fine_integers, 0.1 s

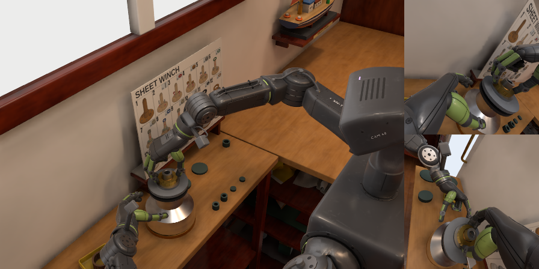R 540 28 177, 0 -2 -100, 67 74 -1, 46, tips 14 13 124, 24 75 125, 6 74 125, -10 40 63, -21 39 57. L 545 94 107, -11 -90 -42, -99 12 2, 88, tips 15 4 124, 24 -98 125, 6 -99 125, -10 -40 66, -22 -39 59. Base. Camera -53 669 979, 47 -64 -61, -81 -59 0
53986,2788,17736,11204,29305,-236,4594,1388,1330,12398,2394,7471,12516,573,7376,12482,-968,4020,6337,-2131,3944,5673,54458,9395,10702,14220,-15812,8864,8783,1526,446,12420,2390,-9802,12512,635,-9872,12530,-985,-3989,6580,-2157,-3885,5938,0,0,0

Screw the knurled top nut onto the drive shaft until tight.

54101,2786,17783,13404,28340,-319,3094,1777,4316,11800,2199,5873,12216,566,5992,12094,-968,4021,6033,-2030,3994,5512,54486,9387,10672,14224,-15811,8854,8813,1481,500,12424,2397,-9879,12516,638,-9916,12534,-989,-3986,6572,-2106,-3928,5924,-6,-7,0
